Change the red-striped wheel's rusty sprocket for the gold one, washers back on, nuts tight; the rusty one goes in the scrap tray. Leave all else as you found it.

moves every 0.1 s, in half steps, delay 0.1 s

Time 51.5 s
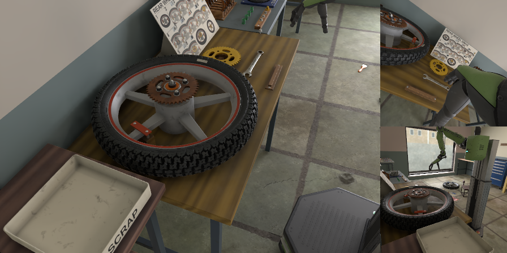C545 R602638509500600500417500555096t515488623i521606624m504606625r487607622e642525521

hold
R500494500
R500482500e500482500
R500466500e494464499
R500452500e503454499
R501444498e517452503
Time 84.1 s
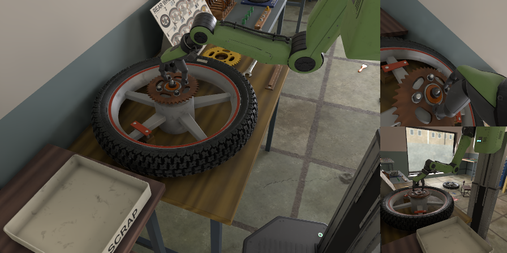C545 R482652458502600507409499542032t520517625i516583626m506543574r490540566e575618432

R518502520505502496500t495497500i498492499
R511502528i498494499
R499500532504502498500t494499500i497500500
R484500526t496502499
R477500511t499502499i498504500
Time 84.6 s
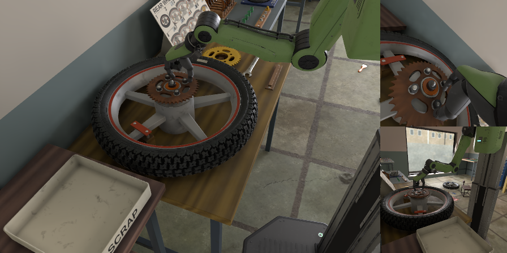C545 R485652463504599510409500542031t514512625i515573625m506543574r490540566e576617435

R474500500t500502499i499506500
R476498492497500501500t502502500i500506500
R478498486496498502500t503503500
R484498481496498502500t505504501i501504501
R494498475496500502500t507503501
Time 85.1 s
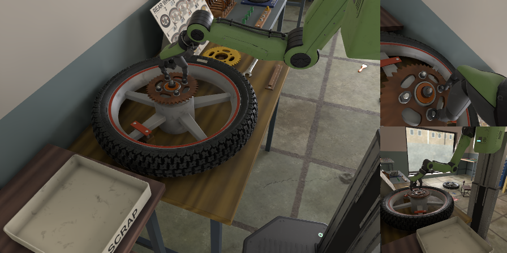C545 R480652464504599509409500542033t509513624i513580625m506543574r490540566e571616435

R506500475t508500501i502499500
R517502480497500501500t508496501i501498500
R527502486t505494501i501497500
R530502493t502493501i500497500
R531502503501502498500t499493501
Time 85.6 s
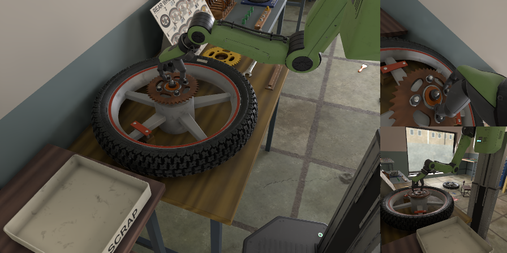C545 R480652459503600507409500542027t520520624i516581626m506543574r490540566e573617432

R528502512504502498500t497496500i499496500
R520502524507500497500t496500500i498497500
R512502533507500497500t496501499
R497498536507500497500i499501500
R483496532507500497500i500502500
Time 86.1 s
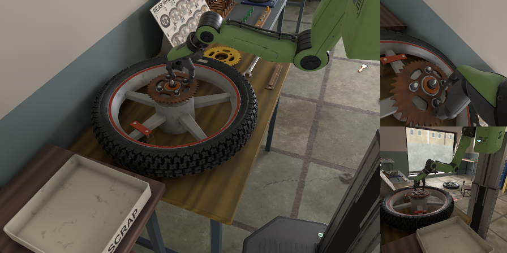C545 R487652463505599511409500542031t516514625i515577626m506543574r490540566e578617435

R486498519
hold
hold
R502498501
R500500500
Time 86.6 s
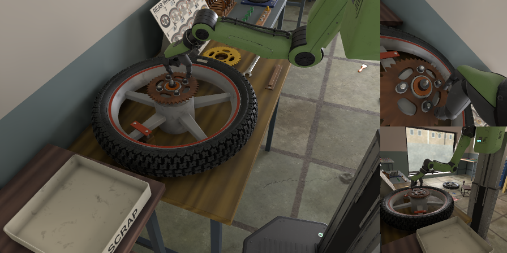C545 R484652467506599514409500542031t515515624i515579626m506543574r490540566e575616437

R495500490497500501500
R490502482494500501500
R483502485
R479500492496500502500
R477500491496500502500
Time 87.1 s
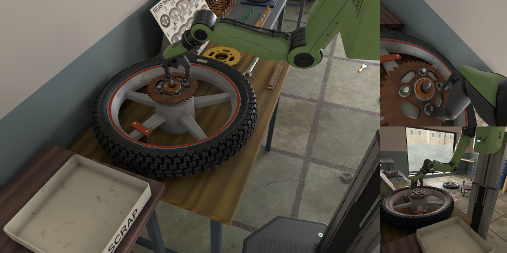C545 R482652465505599511409500542032t513514624i515579626m506543574r490540566e572616436

R481500486496500502500t503500501
R490500482496500502500
R499500478496500502500t507499501
R509502477
R517502480497502501500t507495500i501498499
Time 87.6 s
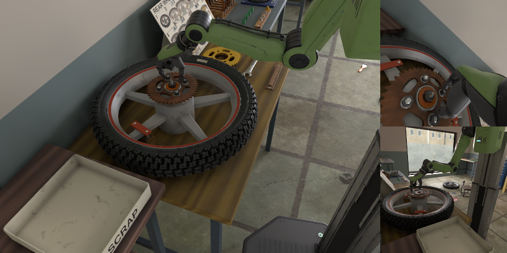C545 R478652462503600508409499542028t512519624i515580626m506543574r490540566e570616434

R525502487t504492500
R529504495501500498500t501491500i501495499
R528502503t498491500i500494500
R525502513504500498500t496494500i499493500
R517502522504502498500t496499500i499493500
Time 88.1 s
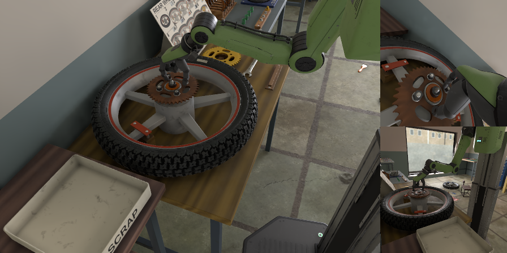C545 R482652459503600508409499542035t520513624i518582625m506543574r490540566e575618433

R508502529504502498500t497503500i498497500
R495502527t497504500i497502500
R485502521501500498500t498505500i497505501
R477500511i497506501
R474500505t500505500i499507501
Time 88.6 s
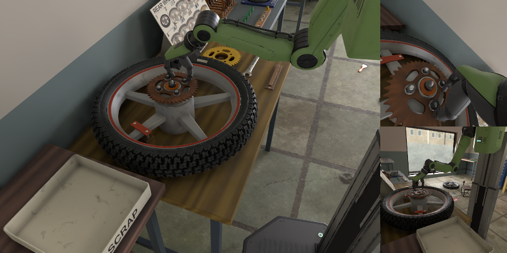C545 R484652464505599511409500542031t514512624i515572625m506543574r490540566e575617435

R474500496497500501500i499509500
R477500488496500502500t503505500i500508500
R485500482496500502500i501505500
R496500476496500502500t508503500
R508500479t508499501i501499500
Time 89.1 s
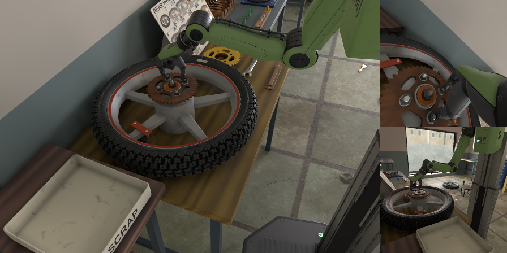C545 R479652463504600509409500542029t510519624i514582625m506543574r490540566e570616434

R518500483497500501500t507495501i501497500
R525502490t504493501i501496500
R525502497t500493501i500495500
R526502507501502498500t498493500
R525502513504502498500t496494500i499492500
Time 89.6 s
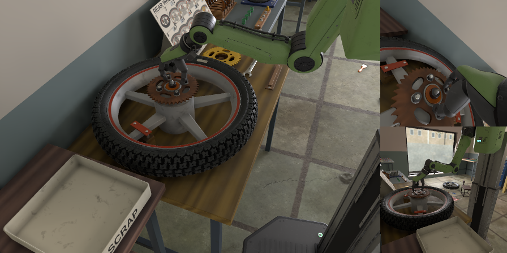C545 R481652459503600507409499542031t521518625i516584626m506543574r490540566e574617432

R520502522505500496500t495496499i498491499
R513504529505502496500t495499500i497490499
R502504534i497494499
R489502529t496502500i496501500
R480500518t499503500i497505500
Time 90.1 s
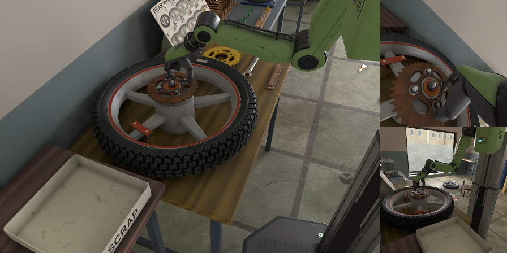C545 R484652463505599510409500542031t515510625i516569625m506543574r490540566e575617435

R474500505t500504499i497508500
R474500496497500501500t501504500i498510501
R477500488t502505500i499510501
R483500482496498502500t506506500i500507500
R491500476496500502500t509506500i501503500
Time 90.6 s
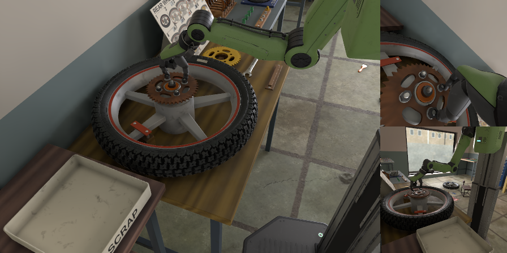C545 R480652464505599509409500543035t508512624i513579625m506543574r490540566e571616435

R504500474t510503501
R517500480497502501500t509497501i501498500
R527502491t506495501i501497500
R528502501500500500500t503495500i501496500
R525502509503500499500t498496500i500494500
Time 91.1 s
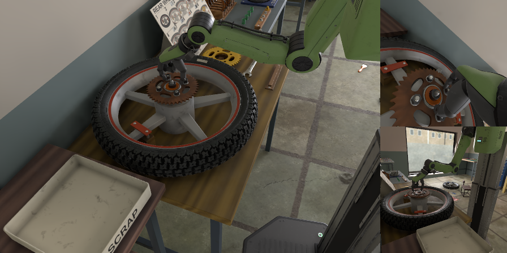C545 R481652459503600507409500542030t520519624i515584625m506543574r490540566e574617432

R522502514504500498500t495496500i499493500
R518502520505502496500t493496501i498491500
R513502529t494498500
R502502534504502498500t494500500i496494499
R490500531i497501500
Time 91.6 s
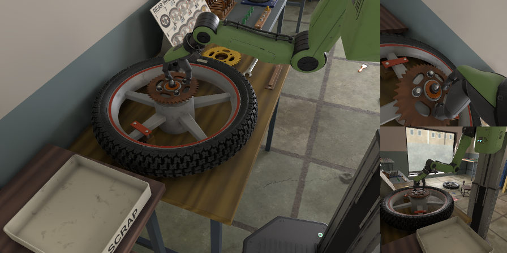C545 R484652460504599510409500542031t518512625i518573625m506543574r490540566e576617434

R478502520t497502500i497505500
R472502504t499503500i497507501
R474500493497500501500t501502500i498509501
R478500486497500501500t503502500i499509500
R485498482496500502500t506503500i500506500
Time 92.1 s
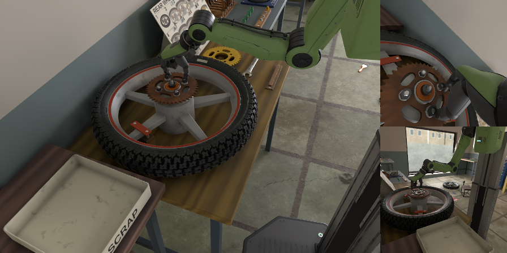C545 R480652464504599510409500542033t509513624i513578626m506543574r490540566e571616435

R493498477496500502500t509503500
R506500475t510500501i501500500
R517502480497500501500t509496501i501498500
R526502488t505493501i501497500
R529502495t501492501i501495500
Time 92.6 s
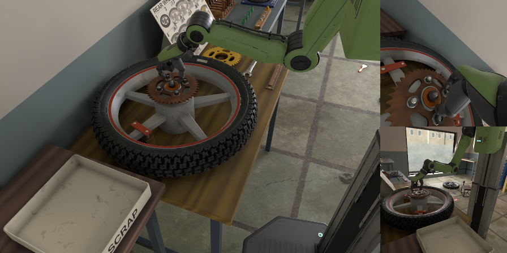C545 R479652459503600508409499542028t518521624i514583625m506543574r490540566e572617433

R530500504501502498500i501494500
R529502513504502498500t497498500i500493500
R522500525507502497500t496500499i498495499
R512500533507502497500t496501499
R496498537507500497500t498501500i499501500
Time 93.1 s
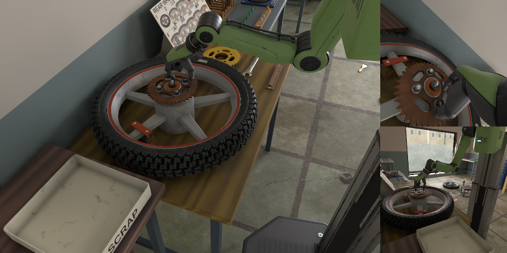C545 R486652461504599510409500542031t517513625i516576625m506543574r490540566e578618434

R483498534507500497500t499501500i500503500
R486498519504500498500
R494498506i500502500
hold
hold
